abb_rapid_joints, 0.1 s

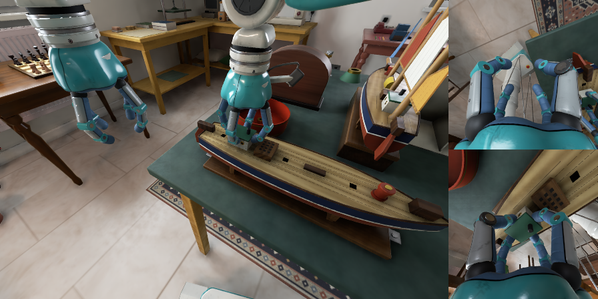R joints 79 11 -82 74 80 -78 -82, 428 38 105, -1 1 -100, -94 33 1, 31, tips 0 -22 120, 27 0 121, 0 22 121, -26 0 121. L joints 63 65 -74 125 -104 80 78, 356 250 146, 0 0 -100, 100 8 0, 53, tips 0 33 123, 33 0 123, 0 -34 123, -33 0 123. Torso joints 482. Base. Head 12 44. Camera 156 17 320, 70 15 -69, 21 -98 0
T_ROB_R: MoveAbsJ [79.2,11.0,-82.2,73.5,80.2,-77.8,-82.2], vmax, fine, tool0;
T_ROB_R: g_MoveTo 30.7;
T_ROB_R: Set_thumb [0.0,-22.1,120.3];
T_ROB_R: Set_index [26.8,0.0,121.1];
T_ROB_R: Set_middle [0.0,22.0,121.0];
T_ROB_R: Set_ring [-26.4,0.0,121.3];
T_ROB_L: MoveAbsJ [62.6,65.3,-73.6,125.4,-103.5,79.7,78.4], vmax, fine, tool0;
T_ROB_L: g_MoveTo 53.4;
T_ROB_L: Set_thumb [0.0,33.1,122.9];
T_ROB_L: Set_index [33.0,0.0,122.8];
T_ROB_L: Set_middle [0.0,-33.7,123.5];
T_ROB_L: Set_ring [-33.3,0.0,123.2];
Set_torso [482.3];
Set_base [0.0,0.0,0.0];
Set_head [12.0,44.0];

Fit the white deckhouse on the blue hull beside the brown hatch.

T_ROB_R: MoveAbsJ [78.5,10.5,-82.7,72.7,79.7,-77.2,-82.5], vmax, fine, tool0;
T_ROB_R: g_MoveTo 15.9;
T_ROB_R: Set_thumb [0.0,4.2,103.1];
T_ROB_R: Set_index [-14.2,-3.0,92.2];
T_ROB_R: Set_middle [-1.0,-14.0,96.1];
T_ROB_R: Set_ring [14.6,-3.0,92.3];
T_ROB_L: MoveAbsJ [62.6,65.3,-73.5,125.3,-103.5,79.7,78.3], vmax, fine, tool0;
T_ROB_L: g_MoveTo 53.3;
T_ROB_L: Set_index [32.9,0.0,122.7];
T_ROB_L: Set_middle [0.0,-33.6,123.5];
T_ROB_L: Set_ring [-33.0,0.0,122.9];
